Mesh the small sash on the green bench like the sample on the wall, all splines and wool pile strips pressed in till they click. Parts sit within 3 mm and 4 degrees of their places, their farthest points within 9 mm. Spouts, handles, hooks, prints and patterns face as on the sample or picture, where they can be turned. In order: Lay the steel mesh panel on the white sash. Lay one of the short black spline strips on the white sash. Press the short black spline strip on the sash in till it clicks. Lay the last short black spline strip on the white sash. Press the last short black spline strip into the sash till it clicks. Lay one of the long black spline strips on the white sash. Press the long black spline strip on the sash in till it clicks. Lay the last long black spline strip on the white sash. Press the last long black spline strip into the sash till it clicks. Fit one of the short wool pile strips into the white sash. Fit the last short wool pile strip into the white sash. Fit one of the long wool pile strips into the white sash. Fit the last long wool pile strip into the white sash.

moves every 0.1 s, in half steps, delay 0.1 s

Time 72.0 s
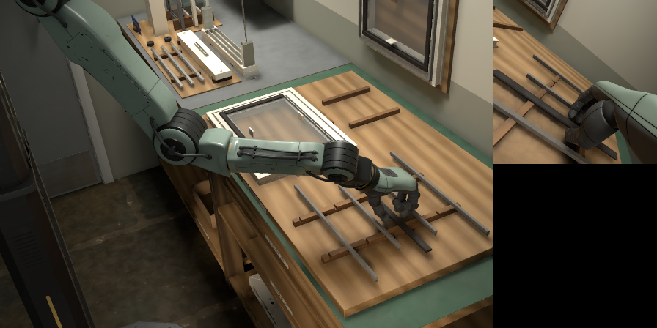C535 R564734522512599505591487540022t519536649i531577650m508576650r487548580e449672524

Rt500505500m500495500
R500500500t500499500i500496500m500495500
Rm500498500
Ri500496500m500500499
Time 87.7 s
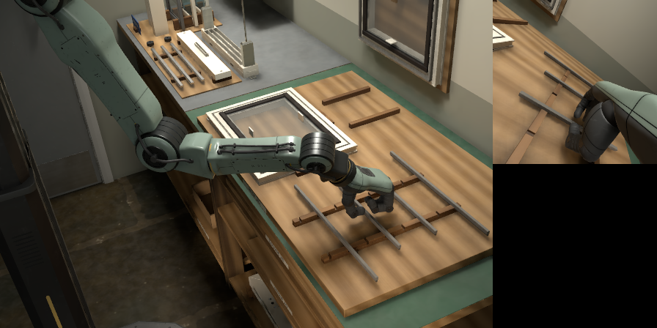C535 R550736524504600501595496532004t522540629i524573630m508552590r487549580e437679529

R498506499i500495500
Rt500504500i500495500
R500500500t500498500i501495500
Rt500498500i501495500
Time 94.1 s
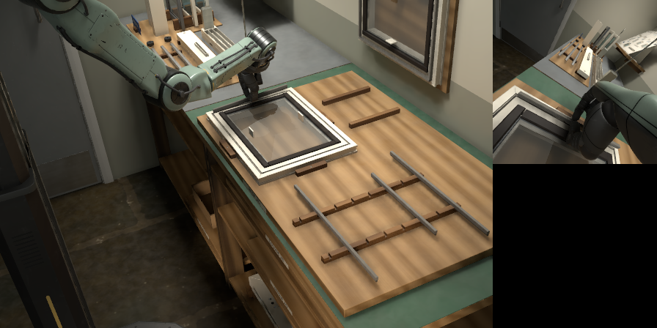C535 R482732669502600499470502595000t522544629i525565631m508554576r487551567e435671580

R500506500500500500500
R500506500499504502500
R501506498
R501506498499500502500
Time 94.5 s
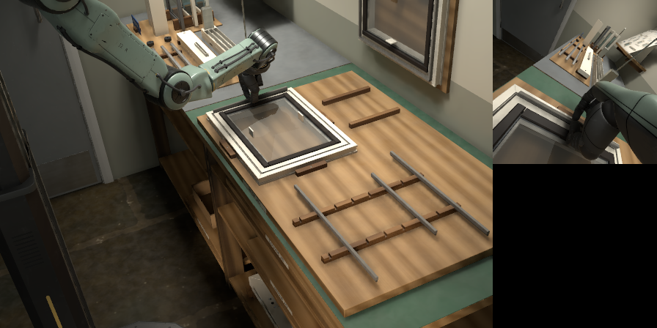C535 R482733669501600499470502595000t522544629i525565631m508554576r487551567e436670580

hold
hold
R499500502494500498500
R499502502490500497500t501511495i501490494m500500501r500500501
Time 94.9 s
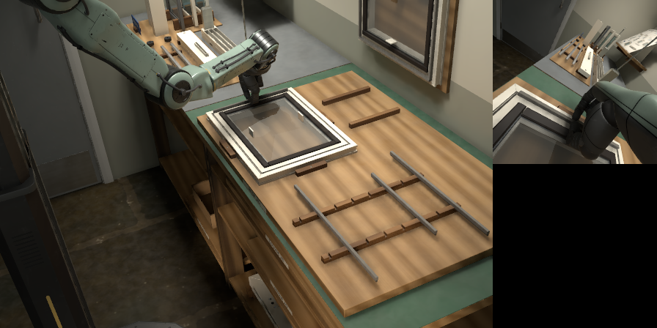C535 R482734669501600498470502595000t522544629i526565631m508554576r487551567e436670580

R499504502491500495500t502517491i502485490
R500506500495500496500t503518490i504483489
R500510500496500499500t503519490m500500499r500501500
R498516499i503483489
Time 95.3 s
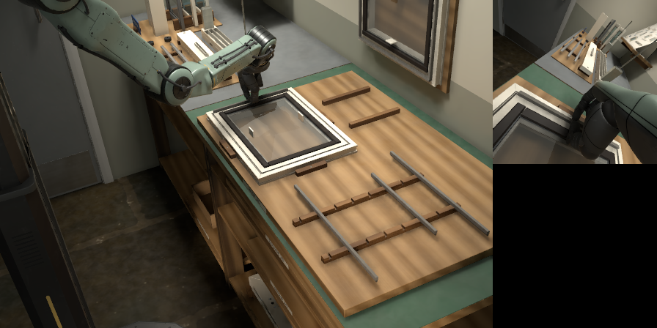C535 R482734669503600493470508595000t522544629i525565631m508554577r487551568e436669582

R500520500r500501499
R500522500
R500524500
hold
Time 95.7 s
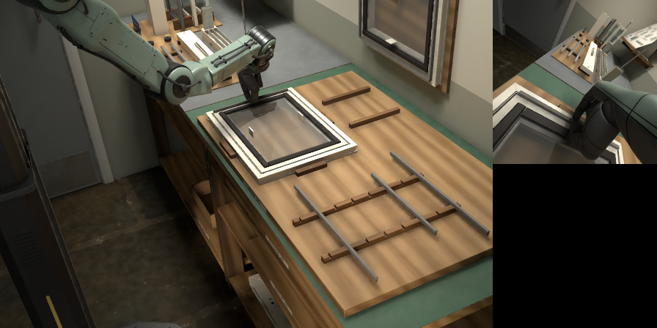C535 R482734669503600492470508595000t522543629i525565630m508554576r487552567e437668583

hold
R501512498t502515493i502488493
R501504498t501505498i501496498
R498502499t499499500i498500500
R496498499i495501500
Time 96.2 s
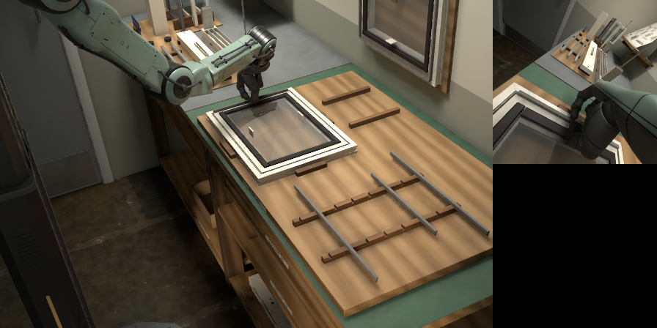C535 R482735669503600492470509595000t523543629i528564630m508554576r487552567e437668583

Rt500498500i499502500
R501494498502500501500t500501500i499500500
R503482497506500502500t500498500i499502500
R507468489510502503500t500496500i498507500m500499504r500498504
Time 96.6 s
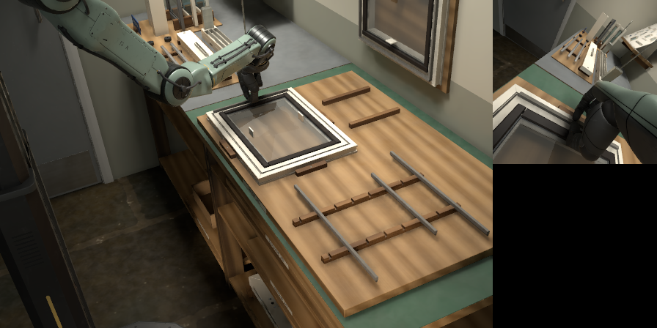C535 R482733669503600493470508595000t522542629i525566630m508554576r487552567e436669582

R522464467510510503500t500496500i499507500m500499507r500499506
R539468440510520503500t500499500m500500507r500499506
R553482421505526504500m500500507r500499507
R559496413501528502500i500501500m500499506
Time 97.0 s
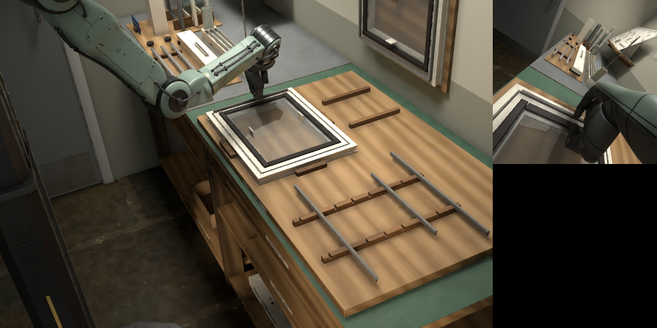C535 R488726660501600500480500598005t522539629i524573630m508553583r487551573e435673575

R560502411500528500500r500498505
R557502412500528500500t501500500m500500503
R557500412498528499500
R559500413498528499500
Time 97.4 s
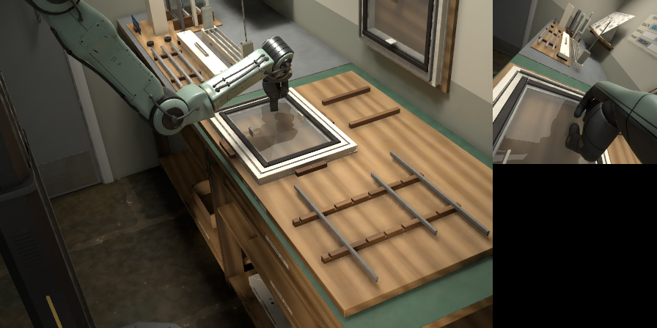C535 R501726640500600501502499600004t522539629i524573630m508552588r487548579e434677564

R559500413501528498500m500500501
R559502413501530498500
R559500413498530499500
R559500413498528499500
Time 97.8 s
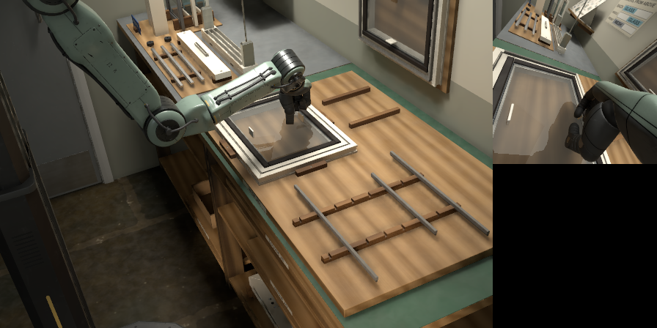C535 R514726621501600502524498597005t522539629i524573630m508552589r487548579e433680555

R559502413498528499500
R559502413499528498500
R559500413501528498500
R557500412500528500500
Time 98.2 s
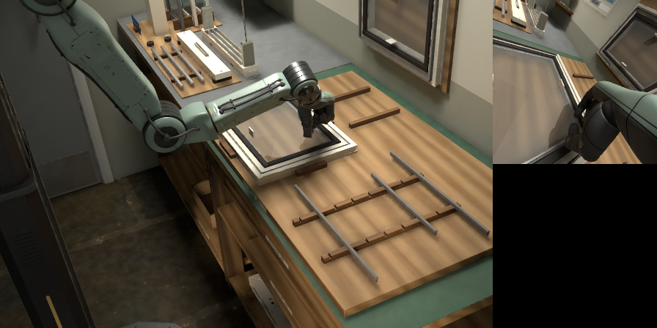C535 R527726601501600501544498590005t522539629i524573630m508552589r487548579e435680549

R559500413498528499500
R559500414499530498500
R559498414501530498500
R557498412500528500500
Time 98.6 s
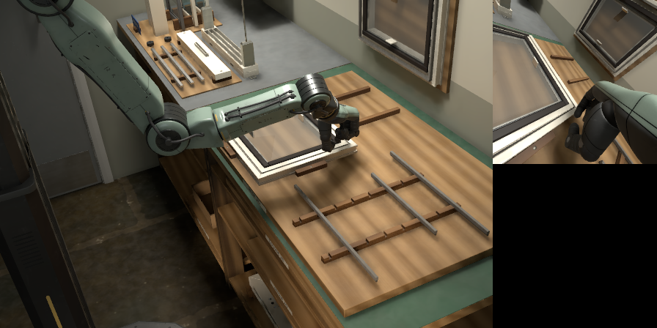C535 R540726582502600502563498577005t522539629i524573630m508552589r487548579e438679544

R559500413498528499500
R559500413499528498500
R559500413501528498500
R559500413501528498500
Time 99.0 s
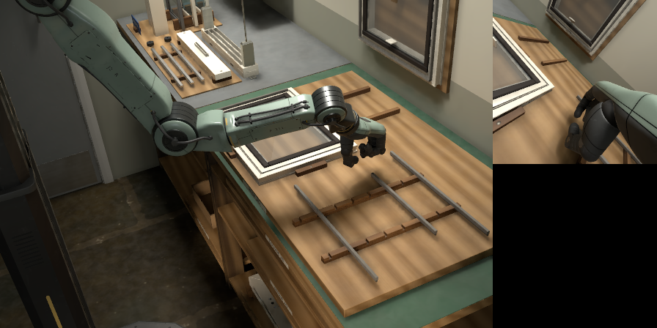C535 R553726562502600502578497562005t523539629i524573630m508552589r487548579e445676539

R557502414499530498500
R556508416499530498500
R552520423500526500500
R545530435500524500500
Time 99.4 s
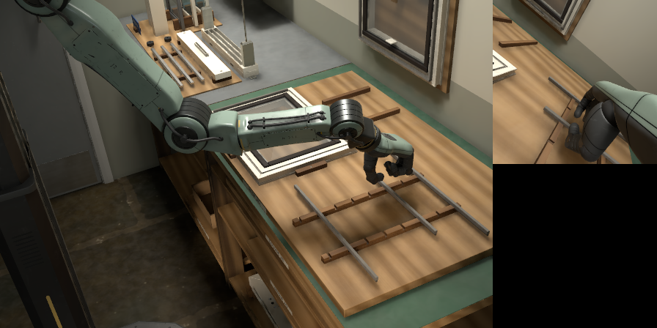C535 R566728543503600502590497543005t522539629i524573630m508552589r487548579e452671533

R531530455499518498500
R518522472499512498500
R509510488
hold
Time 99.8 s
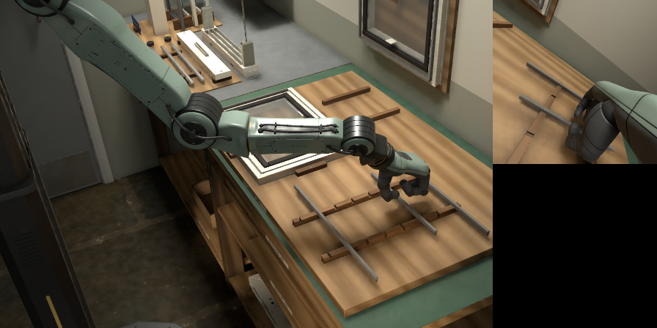C535 R572733533503600502595497532005t522539629i524573630m508552589r487548579e459666530

hold
R499506504498500499500
R499512504
R499516502
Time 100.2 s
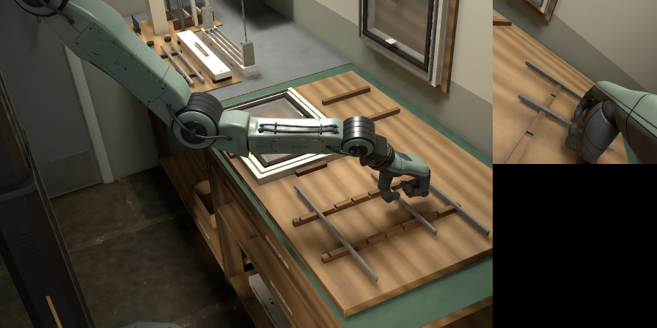C535 R572734534503600501595497532005t523539629i524573630m508552589r487548579e459666530

R500514500t500502500i500499500
R500508500t500505500i501495500
R500502500
Ri500495500
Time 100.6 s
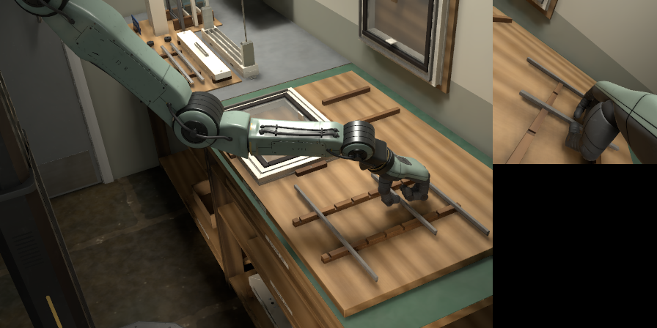C535 R572737534503600501595497532000t523542629i525571630m508552589r487548579e459666530

Rt500499500i500495500
Rt500498500i500495500
Ri501495500
Rt500502499i500499499
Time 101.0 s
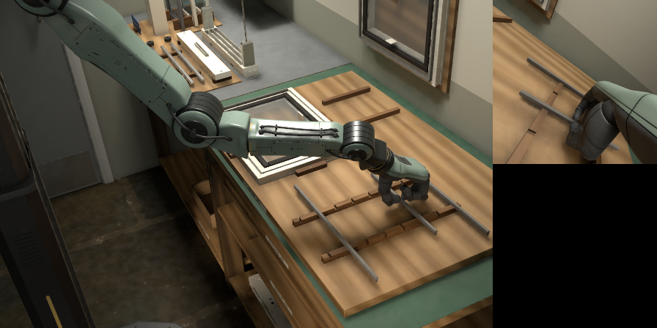C535 R572737534503600501595497532000t522542629i525565631m508552589r487548579e459666530

Rt500505498i500498498m500500497r500500498
R500494500t501507497i501496497m500500496r500500496
R500482500
R500470500m500500496r500500496
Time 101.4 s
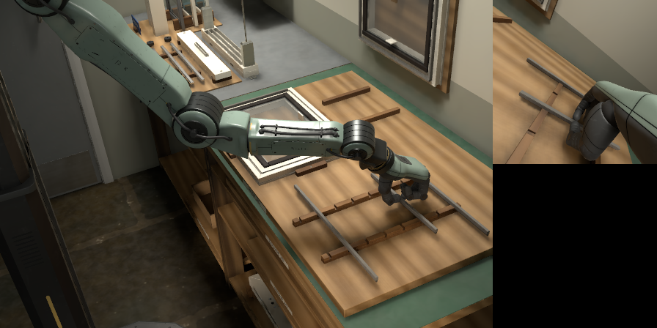C535 R572736534503600501595497532000t522543628i525565631m508552586r487548577e459666530

R499462502m500500496r500500497
R500464500i501494497m500500496r500500497
R498472499m500500496r500501497
R500484500
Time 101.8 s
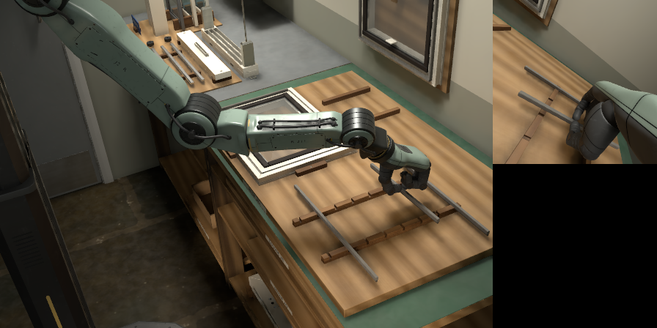C535 R572728534504600501595496532000t523543628i525565631m508552582r487548573e458667530

R500494500500500500500m500500496r500501497
hold
Rm500501497r500501497
R500498500
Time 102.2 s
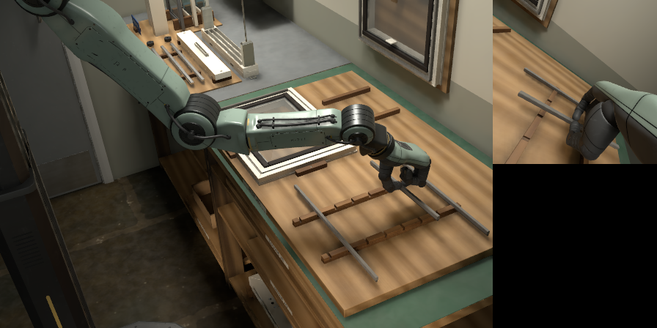C535 R572727534504600501595496532000t523543628i525565631m508553577r487550569e458667530

R497486503499496496500
R489474509500492494500m500501499r500502499
R476476520500480494500
R464484532499468496500
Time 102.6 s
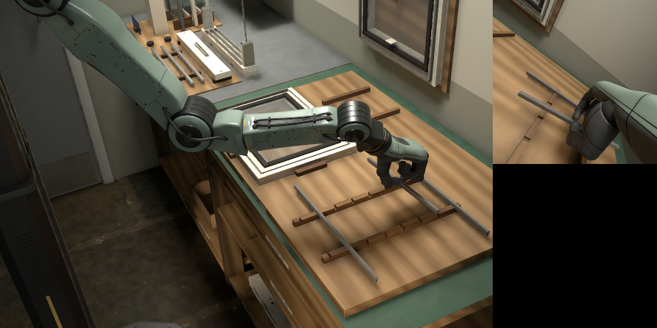C535 R571723535507600501593493537000t523543628i525565631m508554576r487551567e456668530

R461492537501464498500
R460498539502464501500
R461502537501464502500
R461500537501464502500
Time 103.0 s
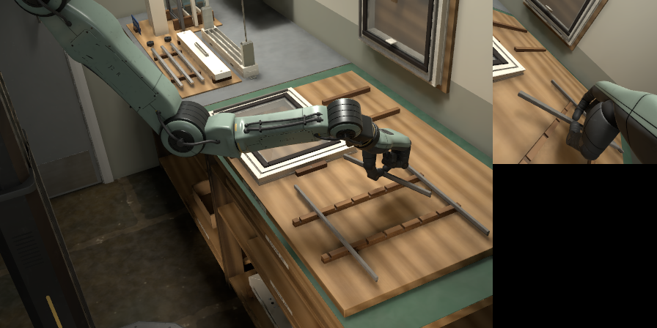C535 R562722543508600502580492560000t523543628i525565631m508554575r487552567e451672531

R460500539502462501500
R458502538502462501500
R458500538502464501500
R460500539502464501500
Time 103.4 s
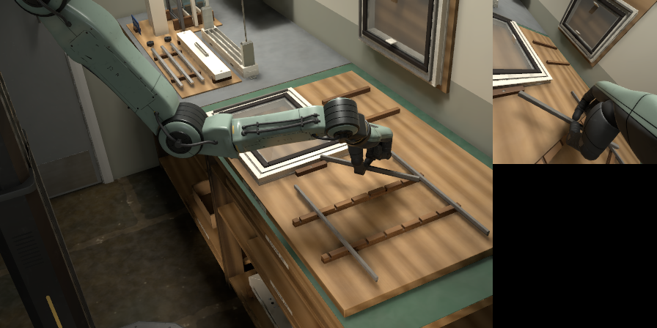C535 R553722552507600505560492580000t523543628i525565631m508554575r487552567e450673532

R460500539501462502500
R461500537499462502500
R463500538500464500500
R460500539502464501500
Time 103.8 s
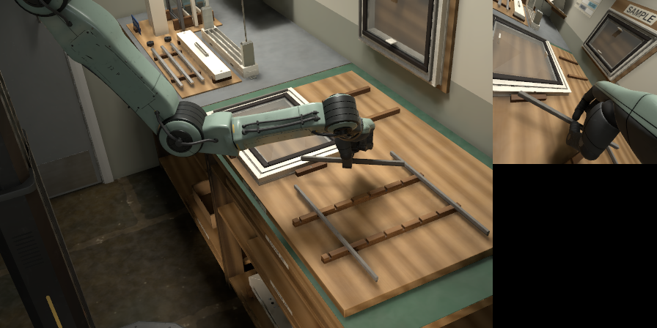C535 R544722560506600506535492593000t523543628i525565631m508554575r487552567e449673533

R460500539501464502500
R461500537501464502500
R461500537502464501500
R460502539500464500500
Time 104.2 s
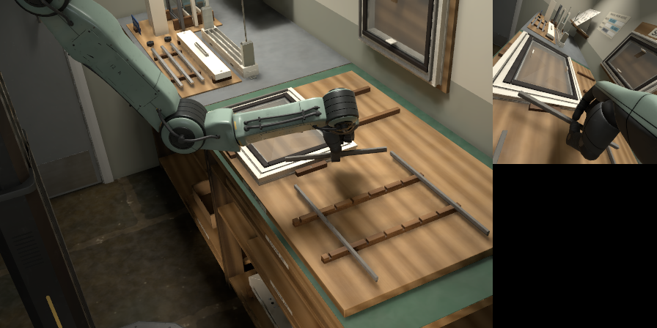C535 R535722569504600509508491599000t523543628i525565631m508554575r487552567e450673536

R457508542500464500500
R453514543500464500500
R450524545501468502500
R455532544501476502500
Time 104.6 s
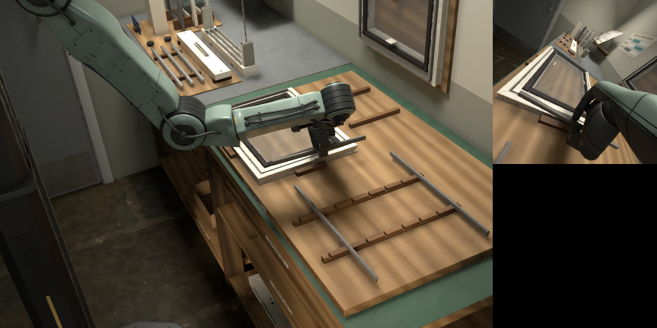C535 R525724578502600509481491598000t523543628i525565631m508554575r487552567e450673540

R466530534500484500500
R477520523500490500500
R489510511
hold
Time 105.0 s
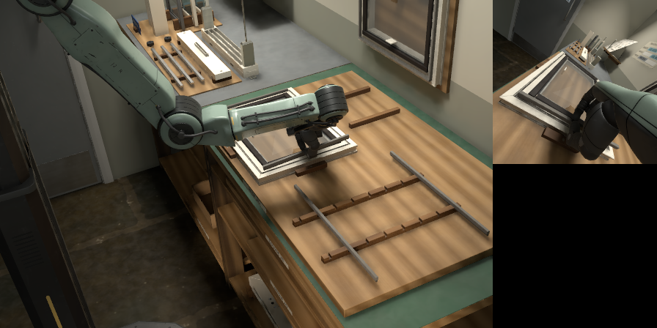C535 R519730585501600509470491595000t523543628i525565631m508554575r487552567e447674543

hold
hold
R497504497500498500500
R495510496500496500500
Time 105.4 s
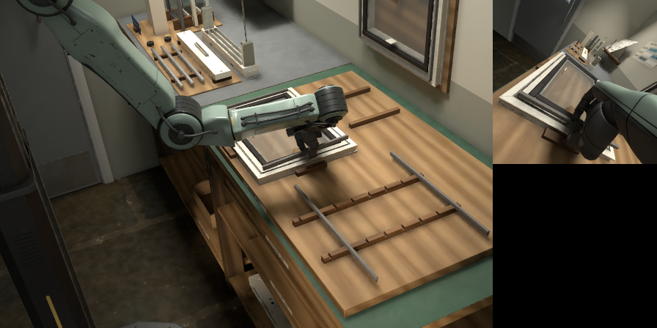C535 R518730585501600510470491595000t523543628i525565631m508554575r487552567e447674543

R496510499500496500500
R498506499
R500504500500502500500
R500504500500504500500
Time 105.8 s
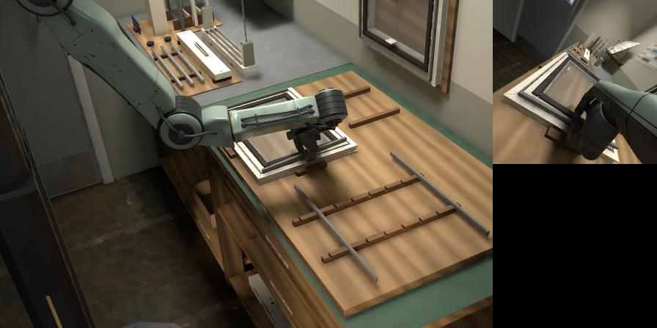C535 R518732585500600510468491594000t523543628i525565631m508554575r487552567e447674543

R500502500500506500500
R500502500500506500500
R500504500500500500500
R500506500499496502500
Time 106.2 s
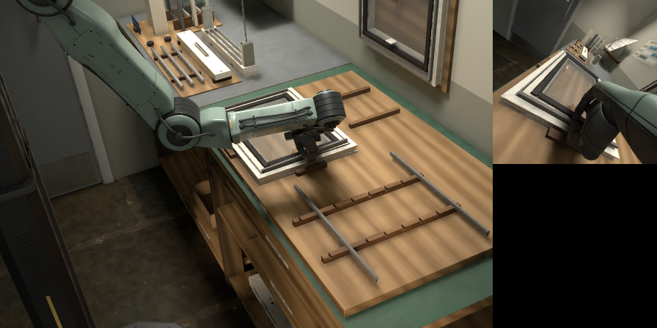C535 R518732585501600510471491595000t523543628i525565631m508554575r487552567e446675543

R500506500
R500506500499500504500
R500504500
hold
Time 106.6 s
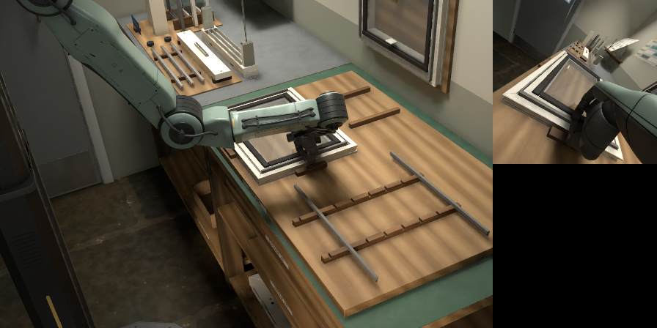C535 R518734585498600509470491595000t523543628i525565631m508554575r487552567e447674543

hold
R500502500
hold
R500502500
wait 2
R500492500501500498500
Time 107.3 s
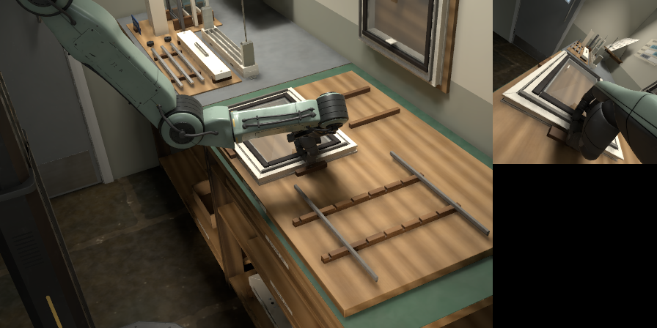C535 R518734585498600509470491595000t523543628i525565631m508554575r487552567e448674543

R500482500
R498478499501500498500
R498480499501500498500
R500488500501500498500
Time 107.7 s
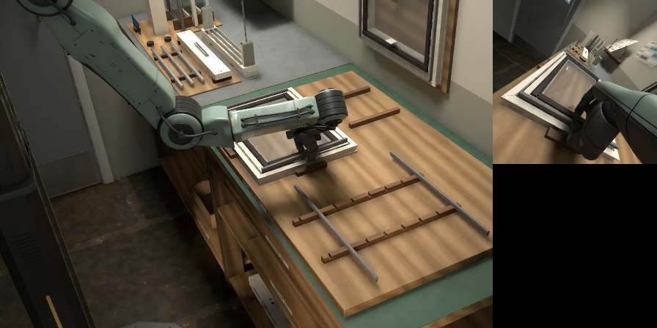C535 R518731585499600509470491595000t523543628i525565631m508554575r487552567e447675543

hold
hold
R500506500500496500500
R500512500500494500500
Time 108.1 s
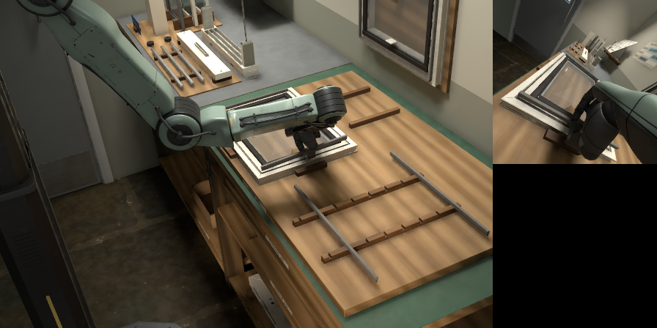C535 R518730585500600510470491595000t523543628i525565631m508554575r487552567e446675543

R500510500
R502506501
R500504500500502500500
R500504500500504500500
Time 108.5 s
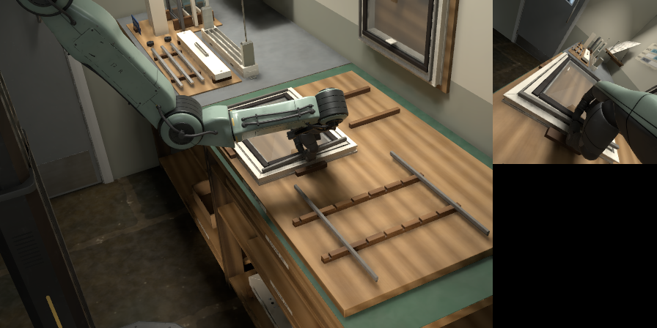C535 R518732585500600510468491594000t523543628i525565631m508554575r487552567e447674543

R500502500500506500500
R500502500500506500500
R500504500500502500500
R500506500500496500500
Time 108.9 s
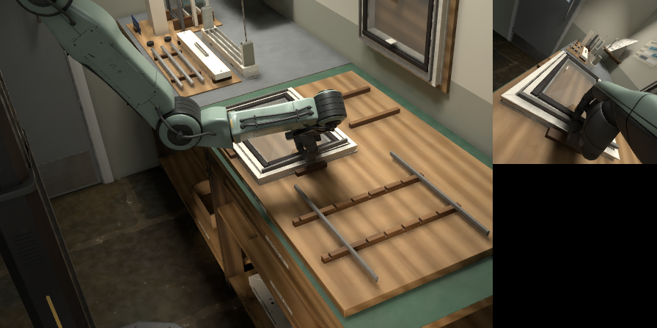C535 R518732585500600510471491595000t523543628i525565631m508554575r487552567e446675543

R500506500499496502500
R500506500499500504500
R500504500
hold
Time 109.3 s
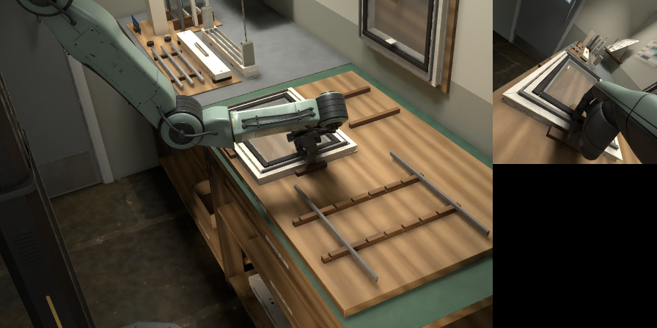C535 R518734585499600509470491595000t523543628i525565631m508554575r487552567e447674543

hold
R501500498505500504500t501508497i501493496m500500501r500499501
R501502498511500505500t502513494i502488492m500499502r500499502
R501506498509500505500t503518491i503484489r500499501
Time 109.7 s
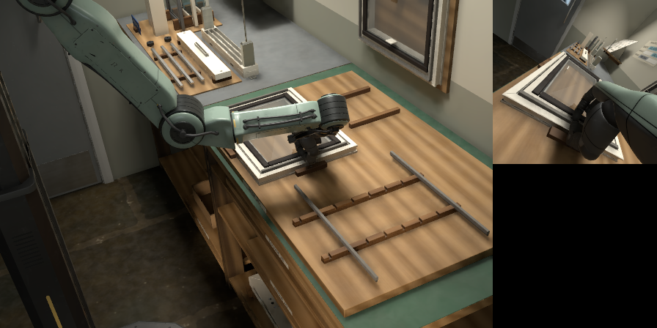C535 R518734585497599512470488595000t523544629i525565631m508554576r487552568e448674543

R501512498m500499500
R500518500i503483489m500500499
R500522500500500500500m500501499r500501499
R500522500t502518491
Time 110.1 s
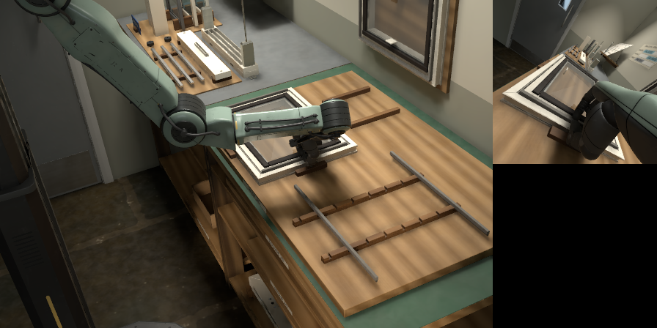C535 R518734585496599515470484594000t522544628i525566631m508553576r487551568e450673542

hold
hold
R500524500
R500528500
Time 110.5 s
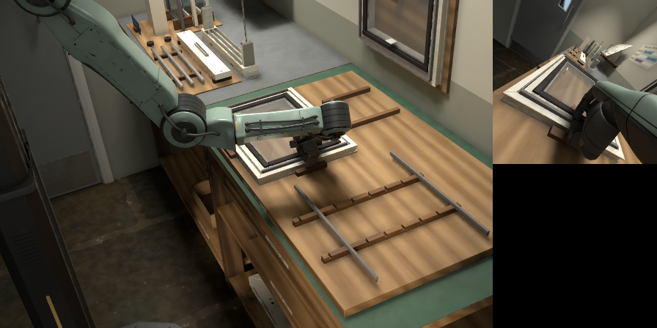C535 R518735584496599516470484594000t522544628i525566631m508554576r487552568e450673542

R499532502
R499536502
hold
hold
